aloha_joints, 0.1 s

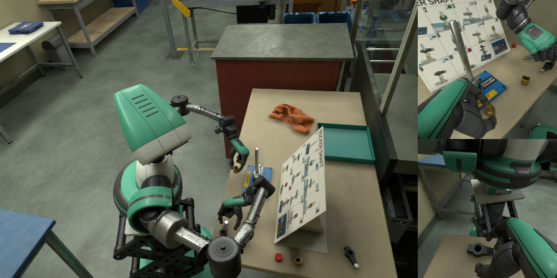R joints 113 49 -105 111 135 -103 -72, 318 -182 905, -30 -41 -86, -81 58 0, 30, tips 15 16 125, 15 78 125, 7 44 74, -9 40 66, -21 39 60. L joints 69 73 -57 129 103 -54 16, 398 99 911, -33 -38 -87, -75 66 0, 9, tips 15 -30 124, 15 -64 125, 7 -44 67, -10 -40 59, -21 -40 54. Torso joints 174. Base. Camera 292 -817 1922, 0 75 -66, 99 -10 -12
[1.208, 1.278, -0.994, 2.254, 1.797, -0.940, 0.286, 0.09, 0.015, -0.030, 0.124, 0.015, -0.064, 0.125, 0.007, -0.044, 0.067, -0.010, -0.040, 0.059, -0.021, -0.040, 0.054, 1.970, 0.850, -1.834, 1.933, 2.362, -1.790, -1.253, 0.31, 0.015, 0.016, 0.125, 0.015, 0.078, 0.125, 0.007, 0.044, 0.074, -0.009, 0.040, 0.066, -0.021, 0.039, 0.060, 0.174, 0.000, 0.000, 0.000]

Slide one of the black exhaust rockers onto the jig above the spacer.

[1.307, 1.223, -0.941, 2.229, 1.730, -1.014, 0.518, 0.00, 0.016, -0.044, 0.120, 0.017, -0.050, 0.121, 0.007, -0.044, 0.065, -0.010, -0.041, 0.057, -0.021, -0.041, 0.052, 1.969, 0.852, -1.835, 1.935, 2.361, -1.790, -1.254, 0.31, 0.015, 0.016, 0.125, 0.015, 0.078, 0.125, 0.007, 0.044, 0.074, -0.010, 0.040, 0.065, -0.021, 0.039, 0.060, 0.174, 0.000, 0.000, 0.000]
